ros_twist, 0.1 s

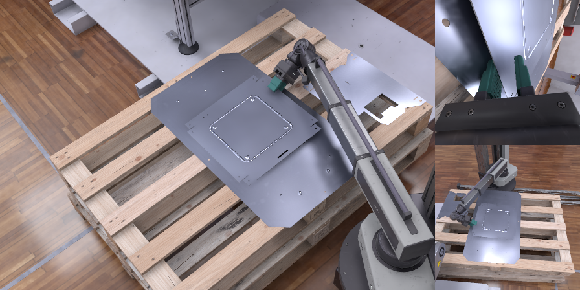R 350 -701 405, 68 48 -55, 45 32 83, 23. Base. Camera 500 750 1978, 4 -61 -79, -99 5 -9

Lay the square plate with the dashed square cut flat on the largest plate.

twist: {linear: {x: -0.031, y: -0.025, z: 0.003}, angular: {x: 0.00, y: 0.00, z: 0.00}}
gripper: {position: 0.022}
cmd_vel: {linear: {x: 0.000, y: 0.000}, angular: {z: 0.00}}
